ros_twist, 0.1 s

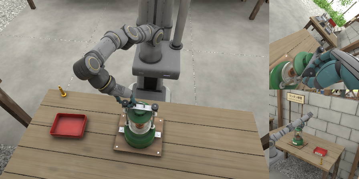R 549 -59 291, 1 -1 -100, 2 100 -1, 23, tips 16 21 105, 18 57 106, 3 56 105. Base. Camera 908 44 868, -59 -11 -80, -15 99 -2

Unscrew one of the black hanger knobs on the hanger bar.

twist: {linear: {x: -0.003, y: -0.001, z: 0.002}, angular: {x: -0.01, y: -0.07, z: -1.72}}
gripper: {position: 0.026}
thumb: {thumb_x: 0.001, thumb_y: -0.019, thumb_z: 0.002}
index: {index_x: -0.004, index_y: 0.022, index_z: 0.002}
middle: {middle_x: -0.002, middle_y: 0.017, middle_z: -0.001}
cmd_vel: {linear: {x: 0.000, y: 0.000}, angular: {z: 0.00}}
